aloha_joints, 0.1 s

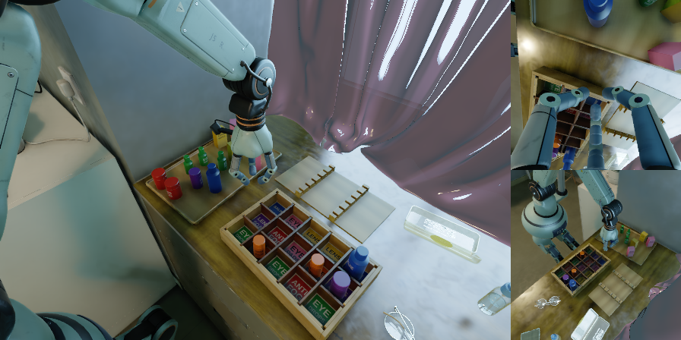R joints 2 20 103 0 46 14, 460 -21 106, -1 -1 -100, 96 -27 -1, 23, tips 0 -20 147, 16 10 147, -17 10 147. Torso joints 149. Base. Camera 102 -340 573, 55 48 -68, 64 -77 -3
[0.037, 0.352, 1.800, -0.005, 0.801, 0.240, 0.16, 0.000, -0.020, 0.147, 0.016, 0.010, 0.147, -0.017, 0.010, 0.147, 0.149, 0.000, 0.000, 0.000]

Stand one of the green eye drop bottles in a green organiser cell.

[-0.068, 0.383, 1.745, -0.026, 0.820, 0.323, 0.17, 0.000, -0.020, 0.147, 0.017, 0.010, 0.147, -0.018, 0.010, 0.147, 0.149, 0.000, 0.000, 0.000]
